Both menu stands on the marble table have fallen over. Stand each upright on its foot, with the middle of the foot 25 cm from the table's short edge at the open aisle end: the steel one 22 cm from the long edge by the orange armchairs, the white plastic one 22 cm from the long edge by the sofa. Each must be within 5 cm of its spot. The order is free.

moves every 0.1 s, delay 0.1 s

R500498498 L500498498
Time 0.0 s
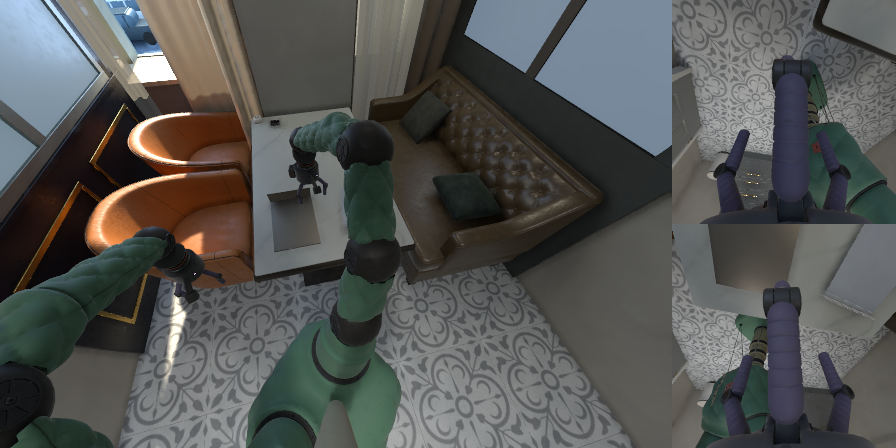C555 R479666401500600500554500584102e517564333 L401671313500600500554500584102e422566240

R504499499500499500500
R509502500500497500492
R521506502499494499500 L501499499
R533512504498491499483 L501499499
R547517506497487498500
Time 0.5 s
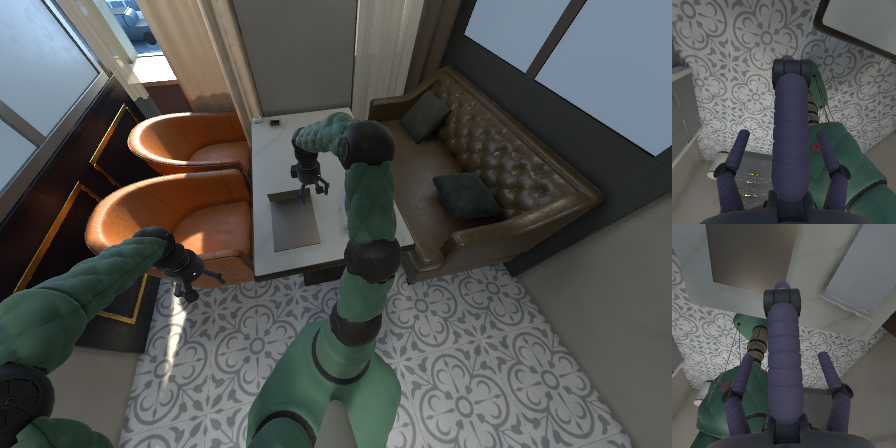C555 R483668401501600499550500587089e519564334 L401671313500600500553500584102e422566241

R557522508497484498493
R563525509497482498500
R564529510497482498493
R562533509497482498500
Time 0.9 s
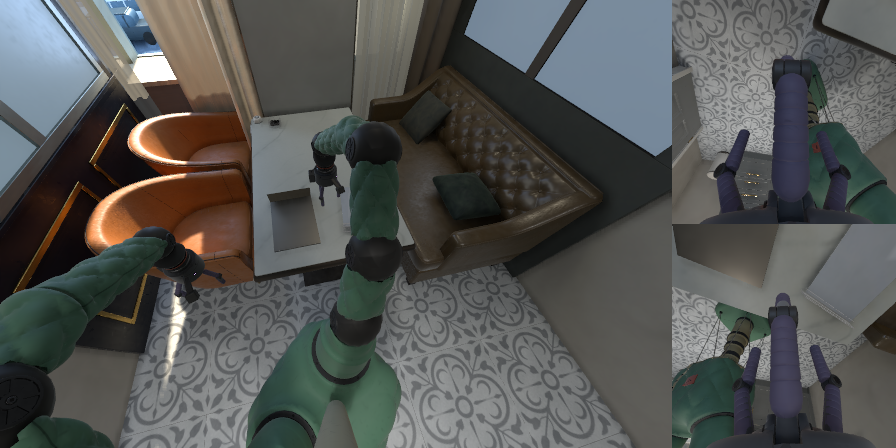C556 R501676404503600496534503594076e524568338 L401671313500600500553500584102e422566240

R559538509497483497493
R557541509497484497500
R556544508497485498494
R554545507498486498500
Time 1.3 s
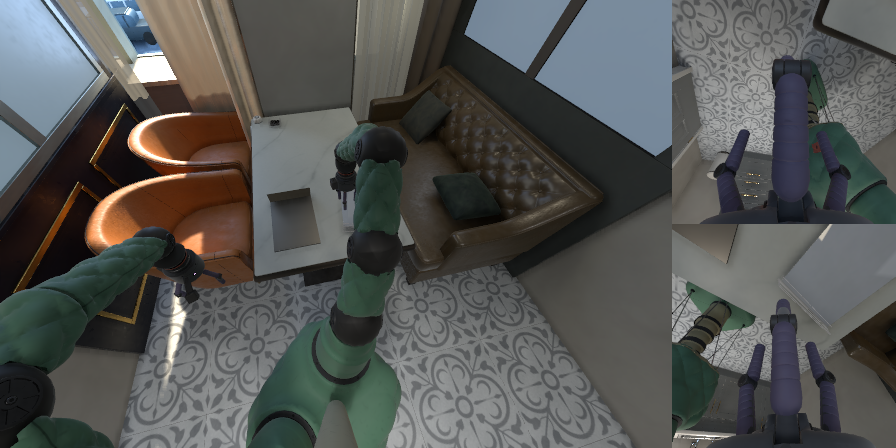C556 R520689408506600492515507599062e528575345 L401671313500600500553500584102e422566240

R551545506498487498500
R542544505499488498500
R532542503499490498500
R521538500500493499500
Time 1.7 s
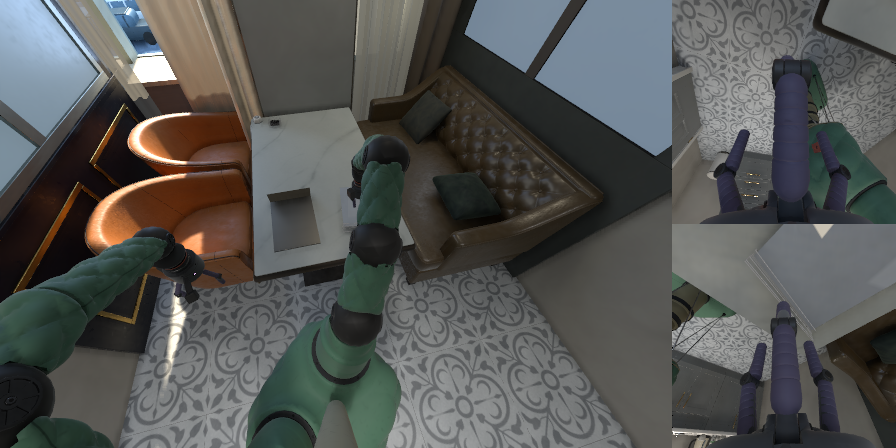C556 R536705410509599490500510600059e533586352 L401671313500600500554500584102e422566240

R511534498500496499497
R505526497500497499500
R501517497
R500509498
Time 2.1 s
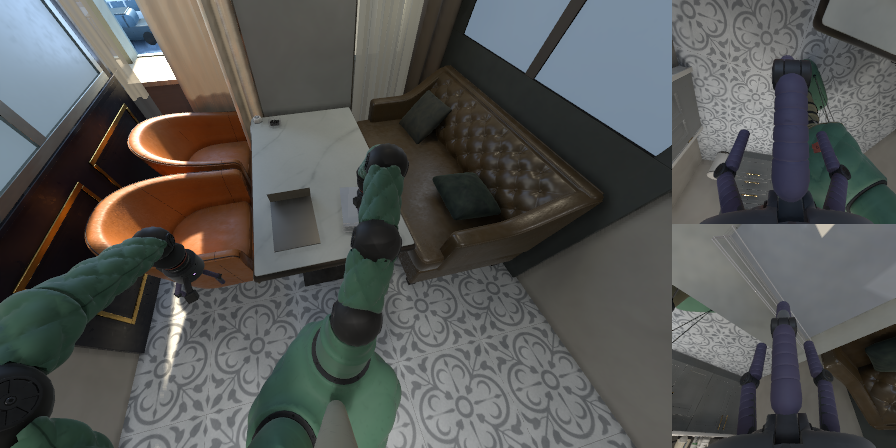C556 R540716410510599490495511599059e534592355 L401671313500600500553500584102e422566240

hold
hold
hold
hold
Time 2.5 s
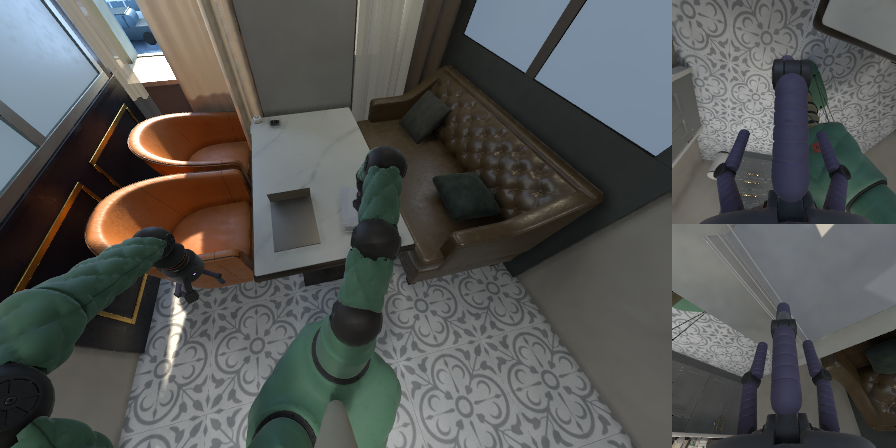C556 R540718410511599490494510599056e534593356 L401671313500600500554500584102e422566240

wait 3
R500497498
R500496498
hold
R501497498
hold
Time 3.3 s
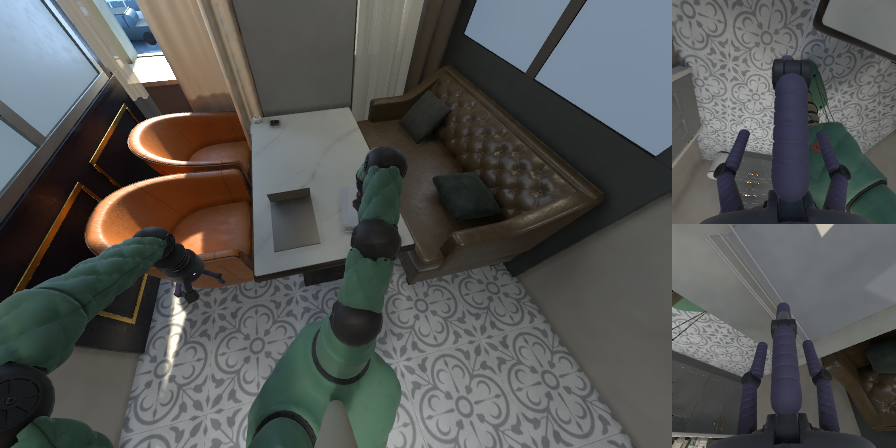C556 R540717409511599490494510599056e534592355 L401671313500600500553500584102e422566240

hold
R500502498
R500506498
R500514497
R500519496500500500490
R500522495
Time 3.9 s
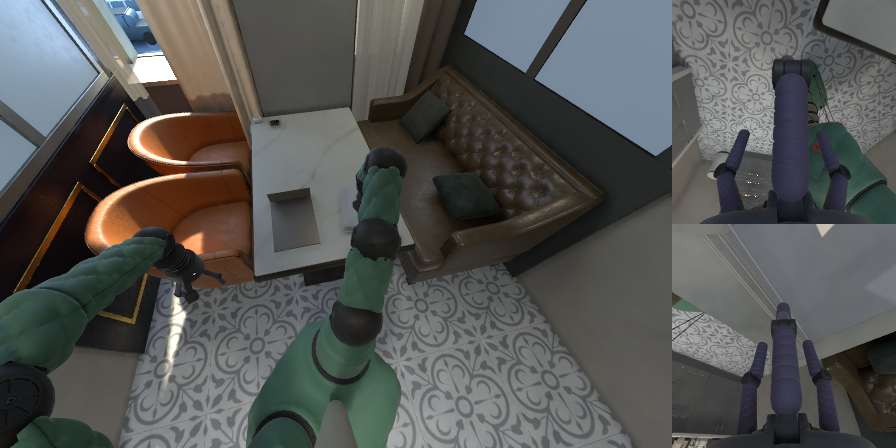C556 R540720409511599490494510599056e534595357 L401671313500600500553500584102e422566240

R500519494500500500485
R500514494
R500509495
R501504497
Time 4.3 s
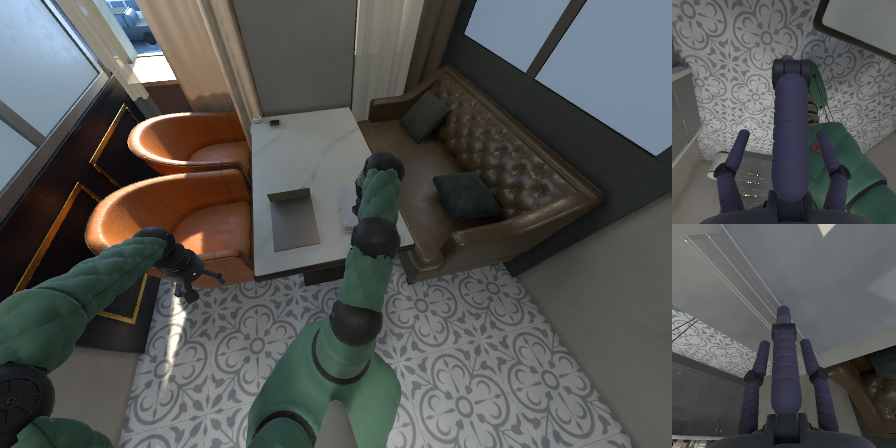C556 R540727408511599490494511599041e534599358 L401671313500600500554500584102e422566240

hold
hold
R500499498501500500460
hold
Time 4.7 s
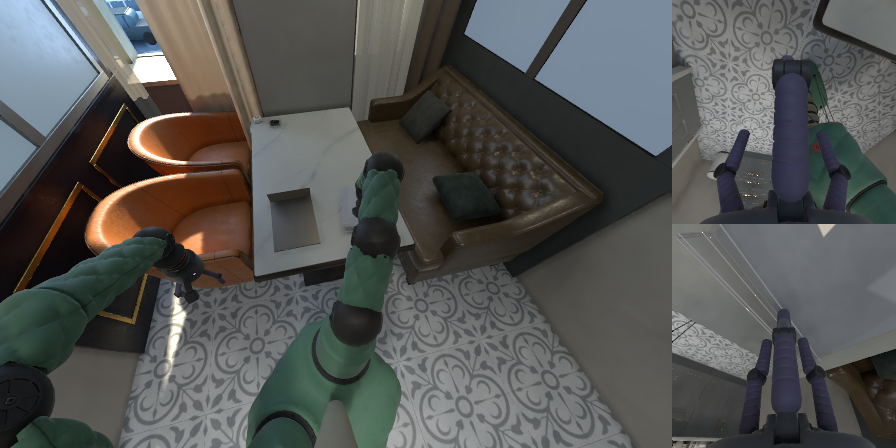C556 R540728407511599490494511599041e535599358 L401671313500600500553500584102e422566240

hold
hold
hold
hold
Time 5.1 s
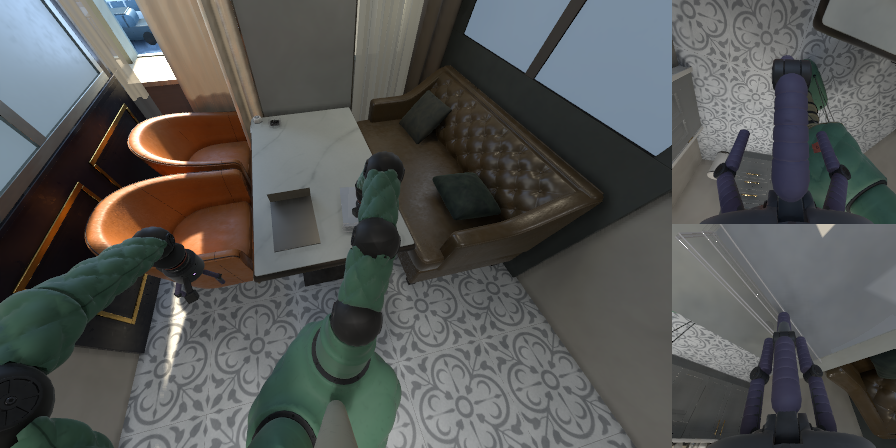C556 R540728407511599491494510599017e535599358 L401671313500600500553500584102e422566240

hold
hold
R501498499500500500500
hold
hold
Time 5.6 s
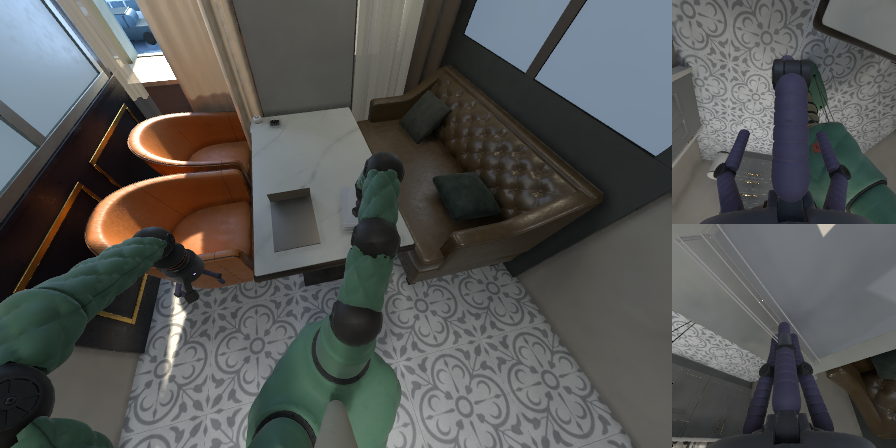C556 R540728407511599490494511599009e535599358 L401671313500600500553500584102e422566240

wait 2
R500495498502501500500
R499492497503502500500
R498488497506507500500
R496484497508512500500
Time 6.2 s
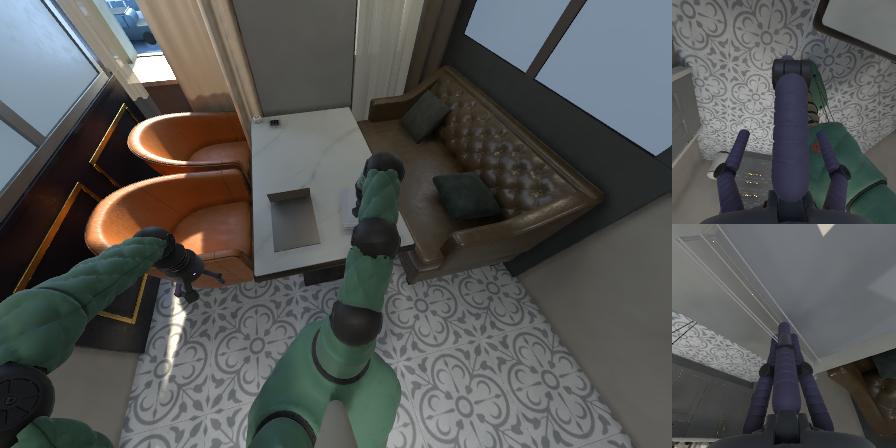C556 R540727406511599492497509600009e534597357 L401671313500600500554500584102e422566240

R494484497507520500500
R491483497506527500500
R489486499504533500500
R488488499503536500500
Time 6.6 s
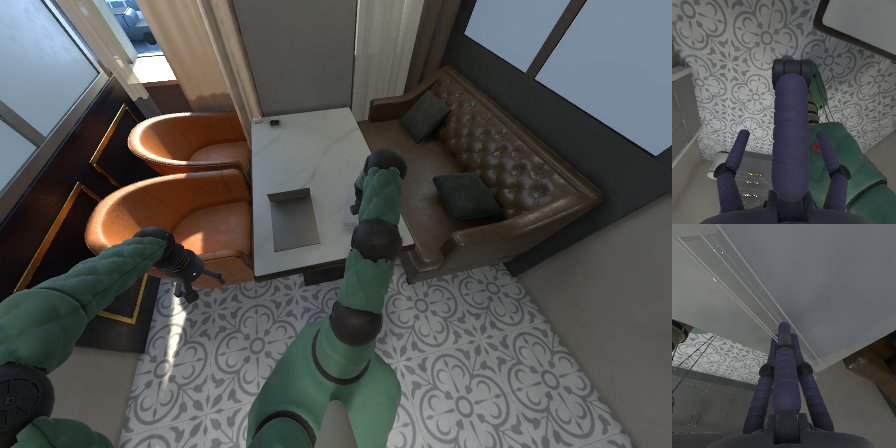C556 R537723406509599495525503597009e534593355 L401671313500600500553500584102e422566240

R488491500502537500500
R488492500502538500500
R487494500502538501500
R487495499501539501500
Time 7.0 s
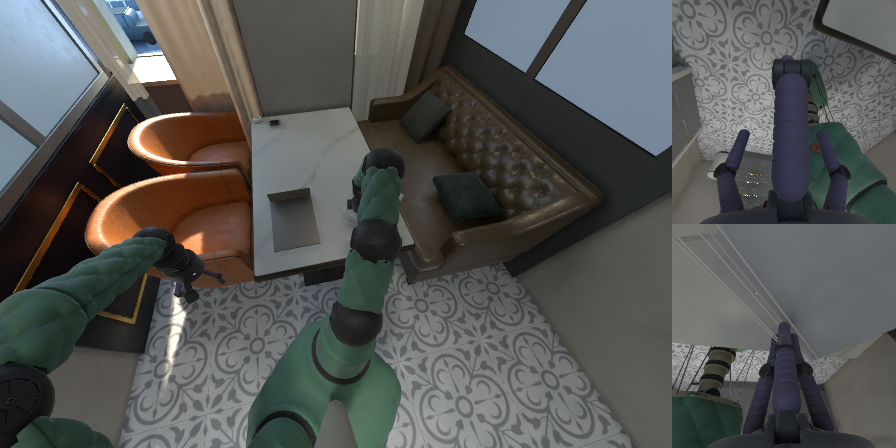C556 R533721406506600492564502576009e533593355 L401671313500600500554500584102e422566240

R487496499501539501500
R487497499501539500500
R487497499501539500500
R487498499501538500500
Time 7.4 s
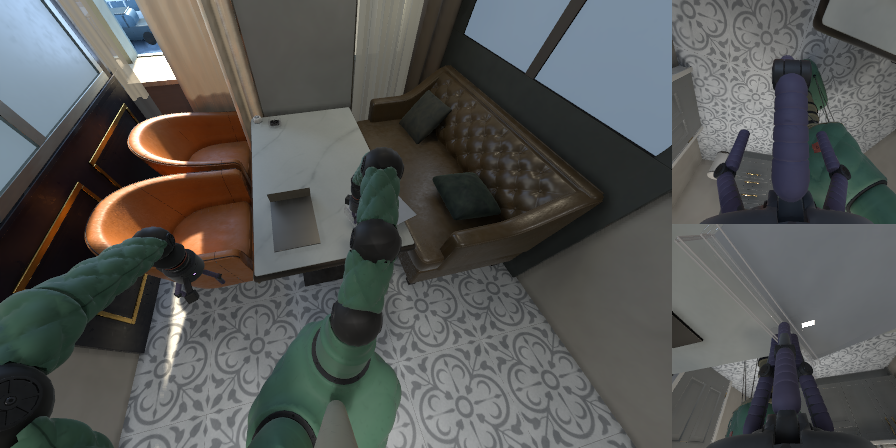C556 R529721406501600490592503540009e532593355 L401671313500600500553500584102e422566240

R486499499500538500500
R486500498500539501500
R486501498500539501500
R487501498501539501500
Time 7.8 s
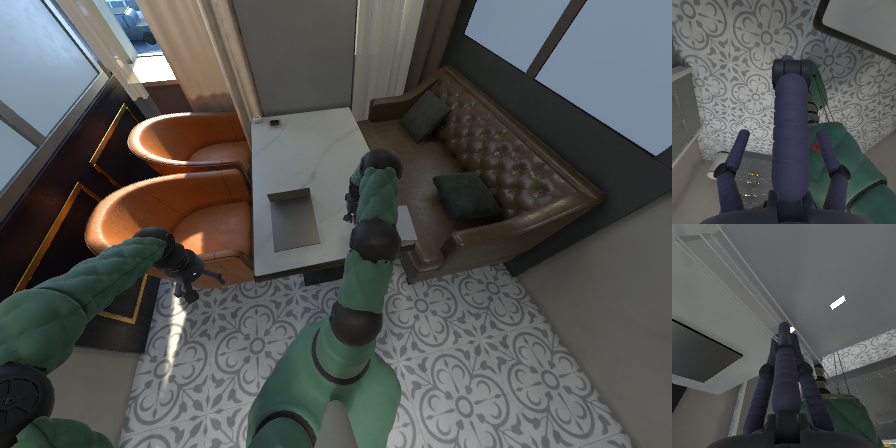C556 R524722406494599491600505495009e532594355 L401671313500600500553500584102e422566240

R487502498501537500500
R488503498501534500500
R490505498500528500500
R493507498500522501500
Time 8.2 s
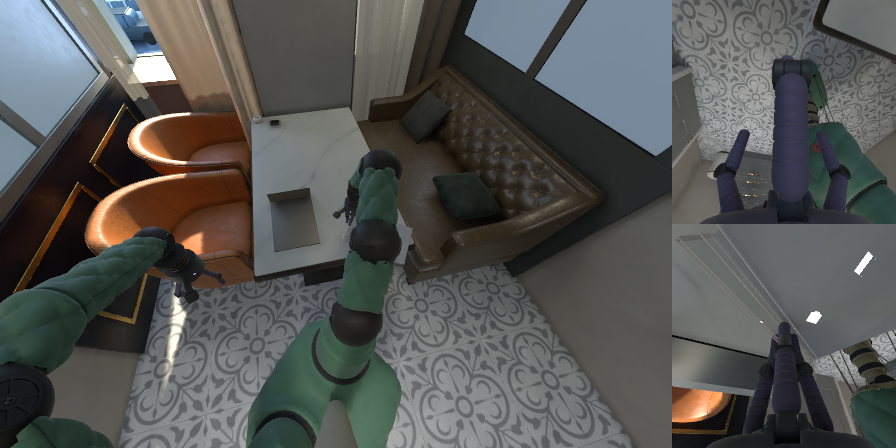C556 R520724406490599495590507456009e531594355 L401671313500600500553500584102e422566240

R496508498500514501500
R498509498500509500500
R499506498500505500500
R500503498
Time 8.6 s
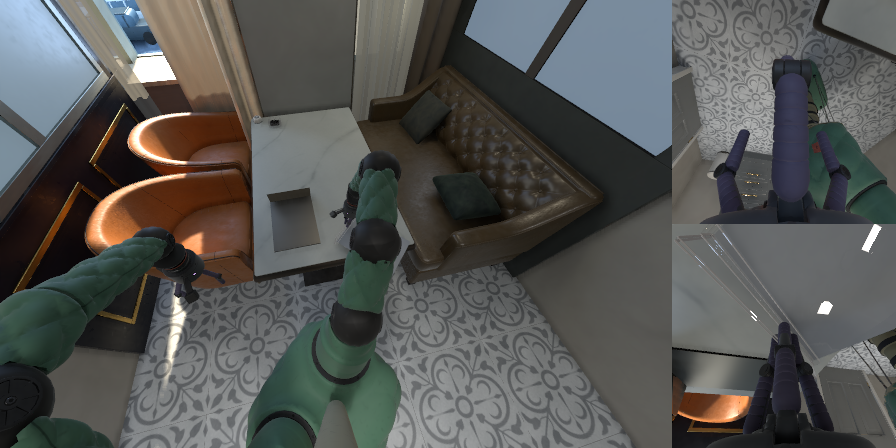C556 R518728406488599497582509444009e531596355 L401671313500600500554500584102e422566240

R500500499
R500499499499501499500
R500498499
hold
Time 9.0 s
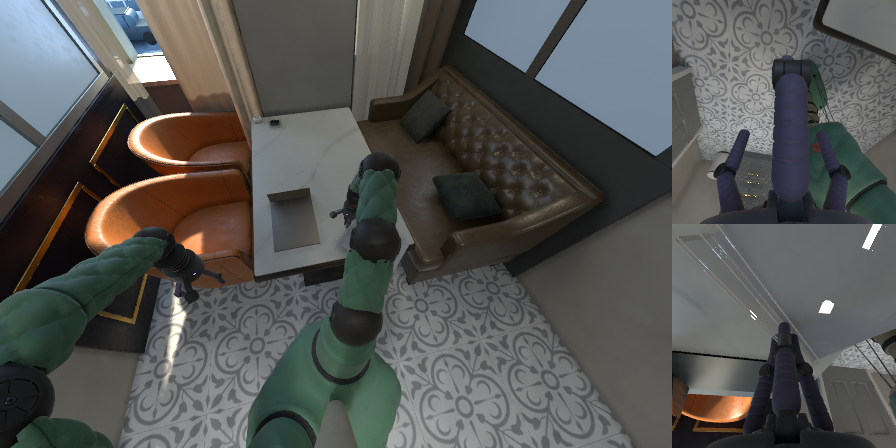C556 R518728406487599497582509443009e531597356 L401671313500600500553500584102e422566240

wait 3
R501499498500500500540
R501499498500500500540
R501499498500500500540
R500498499500500499540
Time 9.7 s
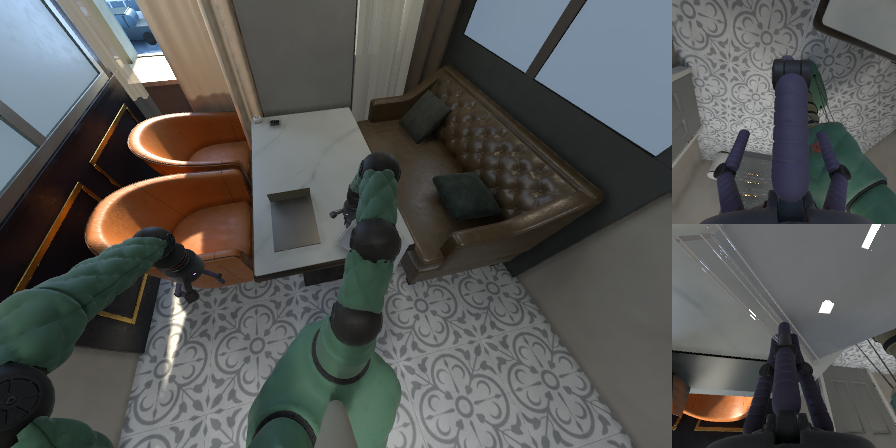C556 R518728406486599497581509443014e532597356 L401671313500600500553500584102e422566240

R500498499500500499530
hold
hold
hold
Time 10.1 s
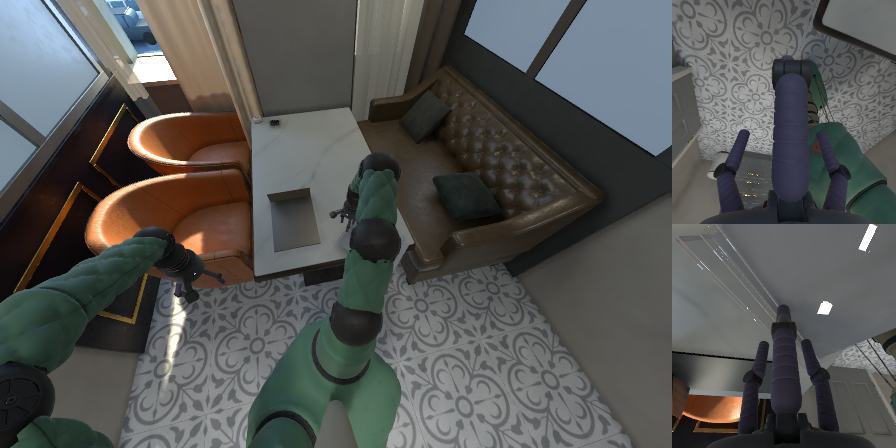C556 R518728406487599497581509443051e531597356 L401671313500600500553500584102e422566240

R500496499
R500492499
R501485499
R503476497501500501500
R508472493502500503500
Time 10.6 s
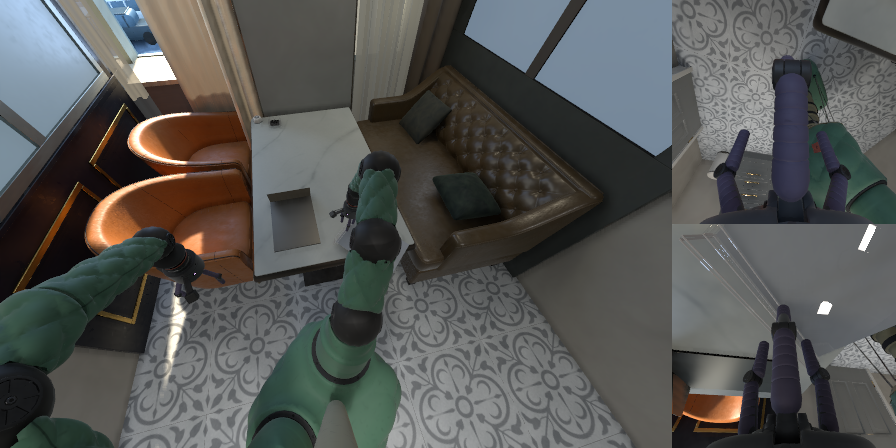C556 R518726406487599497581509443051e531594354 L401671313500600500554500584102e422566240

R517473487504501505500
R528482479506501509500
R540492471509501512500
R548500466511501514500e531497470
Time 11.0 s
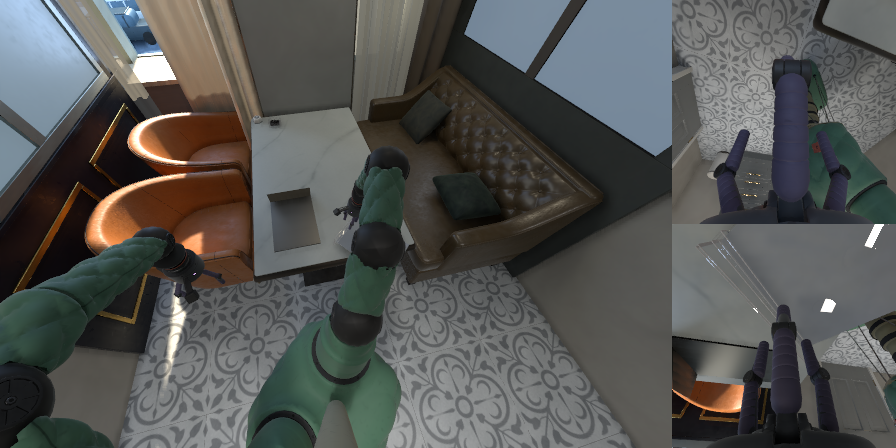C556 R524719402481598502580517443051e538587348 L401671313500600500553500584102e422566240

R553505462512501515500e533508467 Le500502502
R554507461513501516500
R555508461514501517500
R556509461515501518500
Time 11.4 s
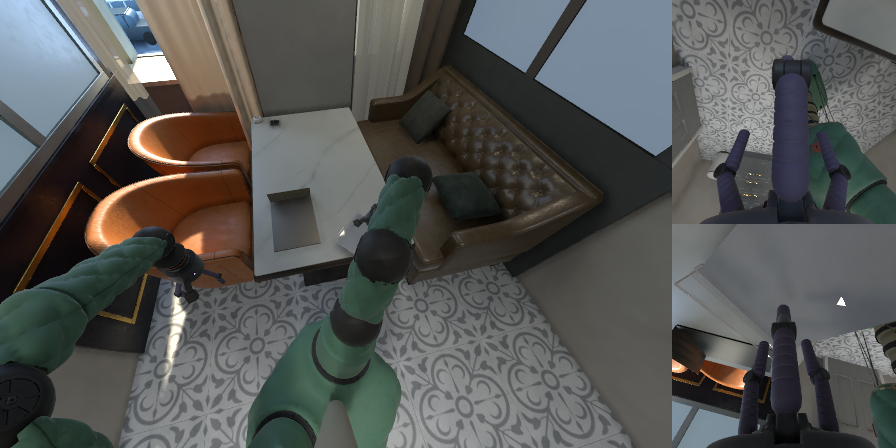C555 R541721389464592515574538445051e548590337 L401671313500600500553500584102e422566241

R557509461516501518500
R558510460516501518503
R557512460516502518500
R557513459516502519504
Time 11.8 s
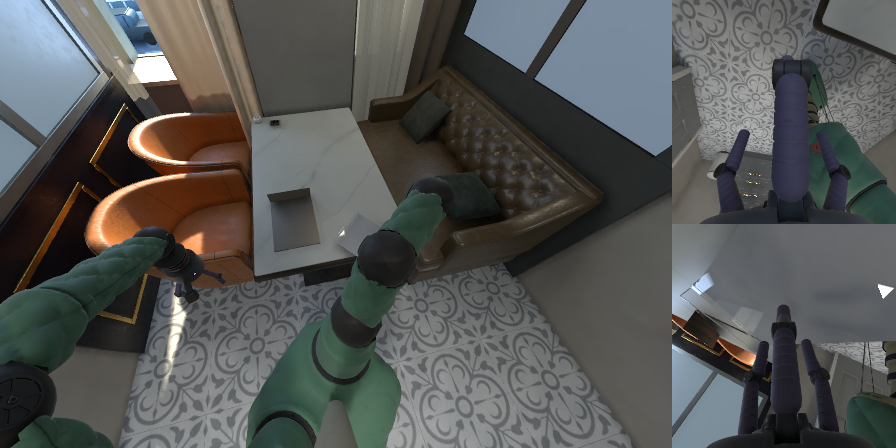C555 R560724377446578530563562453051e564601330 L401671313500600500554500584102e422566241

R557513459516502519500
R555514460516501519505
R549515464516501520500
R540518470516501520500
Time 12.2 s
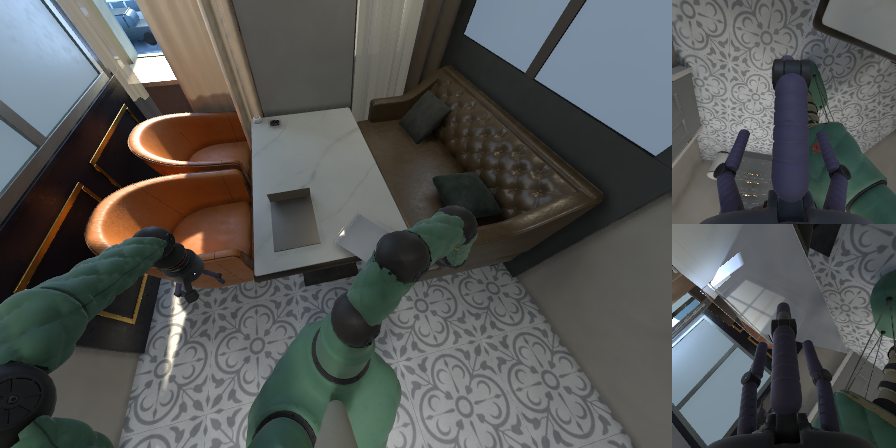C555 R579729364431558544546581465056e581621322 L400671313500600500554500584102e421566241

R528521479516502521500
R517523487516502521500
R508524493516502521500
R502524497516502520500
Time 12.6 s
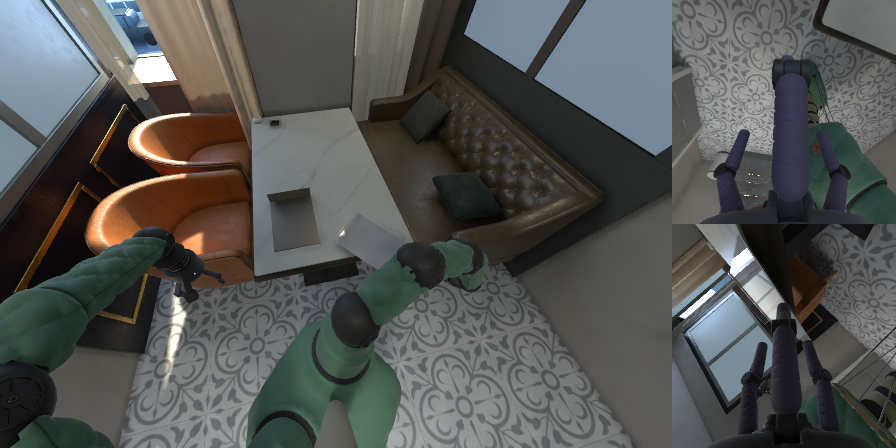C555 R588736357422531554525595481056e590647315 L400671313500600500554500584102e421566241

R499523499514502518500
R497518500511501514500
R497512500508501510500
hold
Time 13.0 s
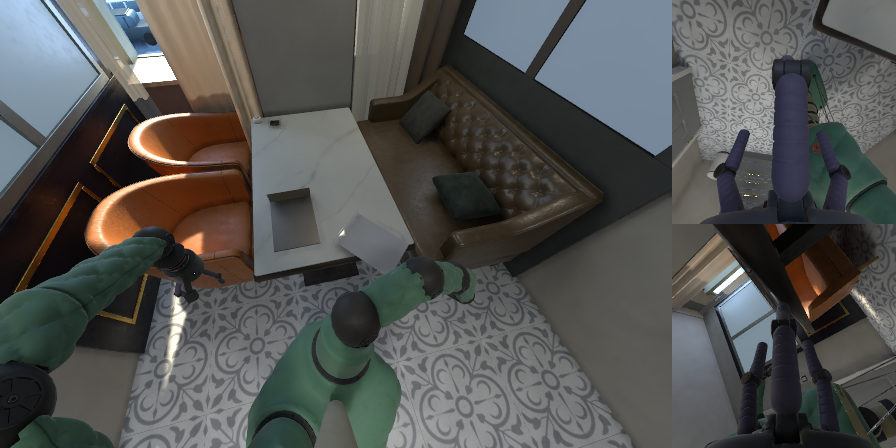C555 R588744357419507558506600496056e590668311 L400671313500600500554500584102e421566241

hold
hold
hold
hold
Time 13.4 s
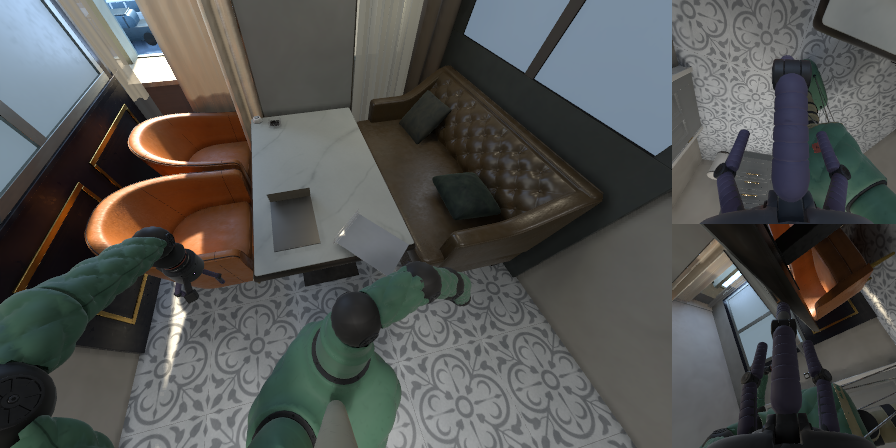C555 R588745357419503558502600498056e590671311 L400671313500600500553500584102e421566241

hold
hold
R499499500
hold
hold
R500499499
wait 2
R496498502
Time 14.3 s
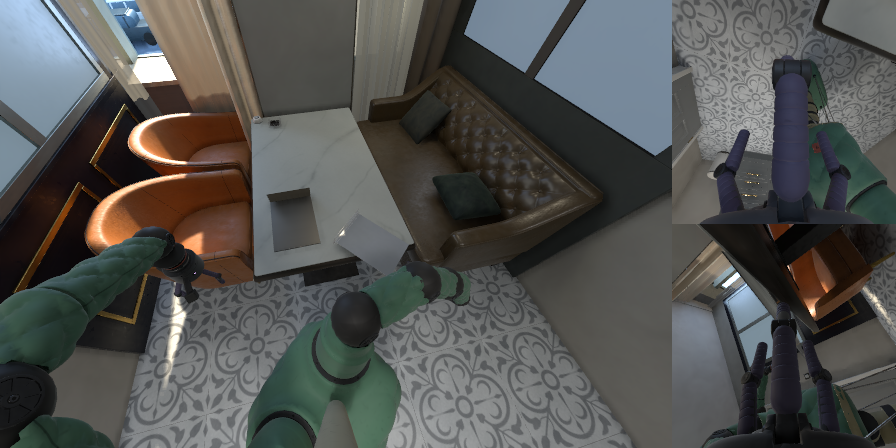C555 R588745357419503558502600498056e589671311 L400671313500600500553500584102e421566241

R490497505
R481496511
R475495516500500500491e489488514
R472494517
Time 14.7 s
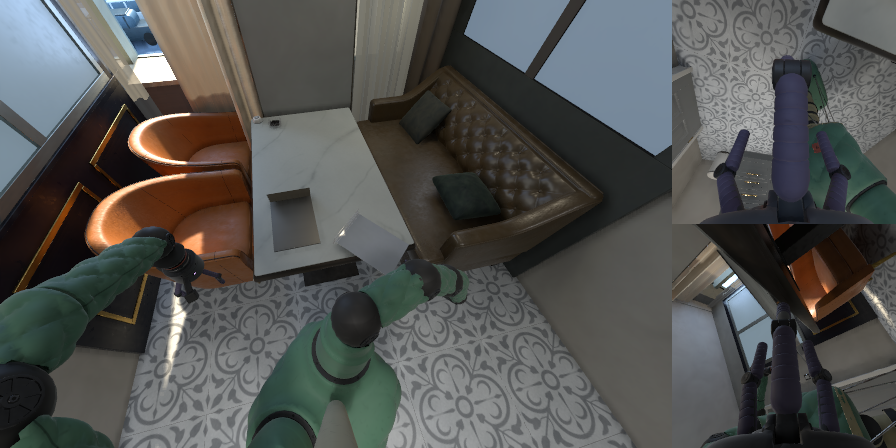C555 R583744361419503558502600498056e588668314 L400671313500600500553500584102e421566241

R475494516500500500485
R481494512
R488495507
R493496504
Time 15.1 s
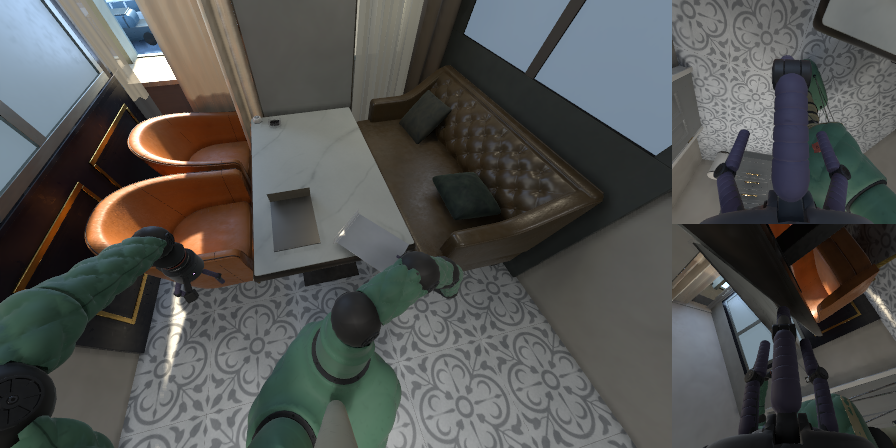C555 R576743365419503558502600498041e585664318 L400671313500600500554500584102e421566241

hold
hold
R500498499500500500460
hold
hold
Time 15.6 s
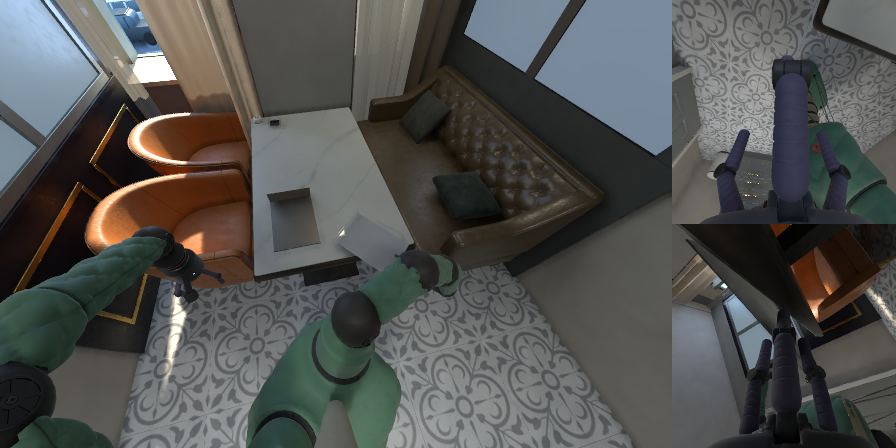C555 R575742366419503558502600498041e585663318 L400671313500600500553500584102e421566241

hold
hold
hold
hold
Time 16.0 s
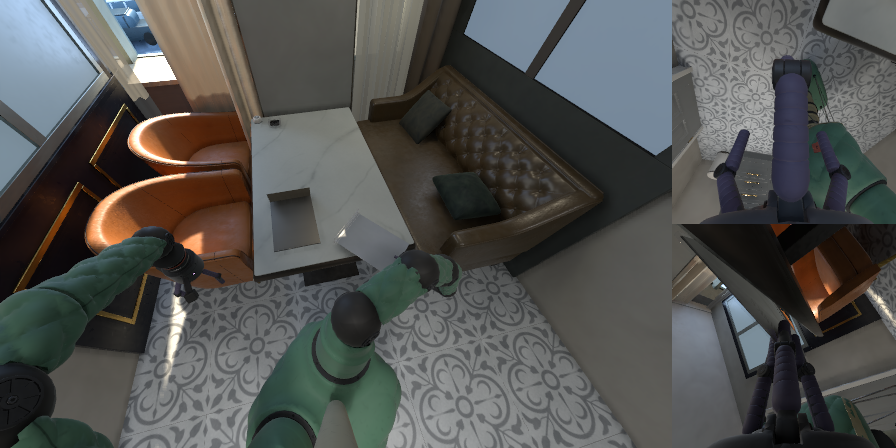C555 R575742366419502558502600499014e585664318 L400671313500600500553500584102e421566241

hold
R501500498499500498500
hold
hold
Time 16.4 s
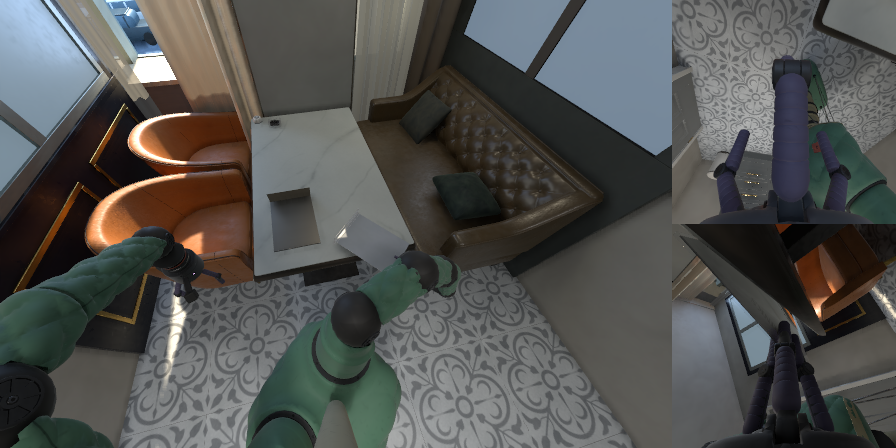C555 R575742366419499559499600500012e585665318 L400671313500600500553500584102e421566241

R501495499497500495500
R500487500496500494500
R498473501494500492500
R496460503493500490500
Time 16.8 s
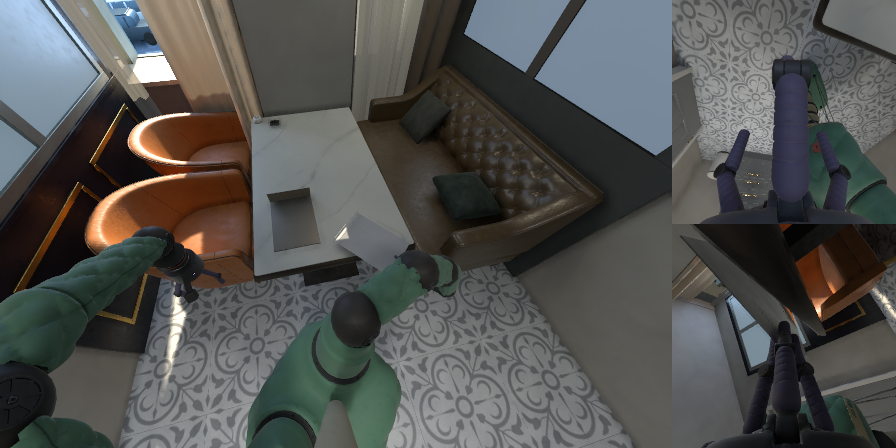C555 R575740366419501559501600499012e585659319 L400671313500600500554500584102e421566241

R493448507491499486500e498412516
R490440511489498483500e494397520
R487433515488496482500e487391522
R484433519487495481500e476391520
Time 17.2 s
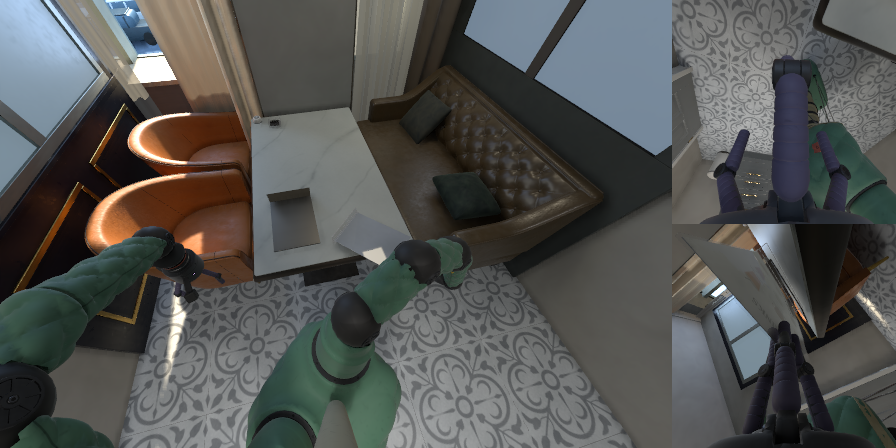C555 R573724369421520557516598489012e584629325 L400671313500600500553500585102e421566241

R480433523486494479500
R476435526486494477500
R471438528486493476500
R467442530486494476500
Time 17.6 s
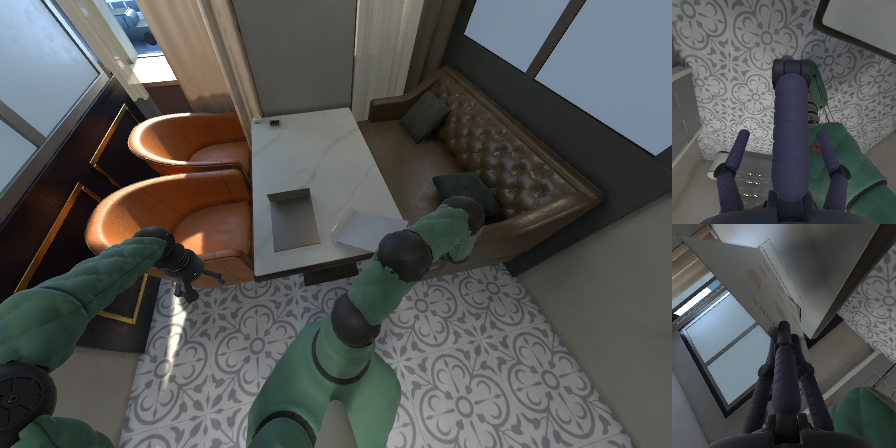C555 R566703377426547547540588475012e569595328 L400671313500600500553500584102e421566241

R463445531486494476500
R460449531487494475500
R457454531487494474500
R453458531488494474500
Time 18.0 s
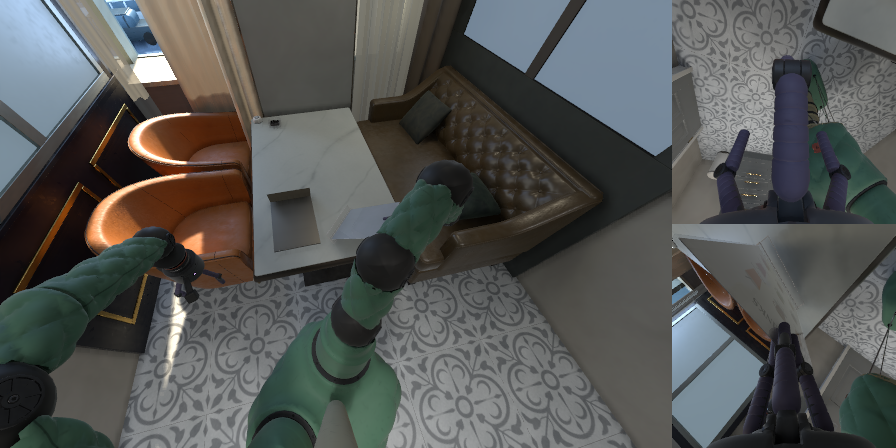C555 R554686388440573533564569466009e550573326 L401671313500600500554500584102e422566241

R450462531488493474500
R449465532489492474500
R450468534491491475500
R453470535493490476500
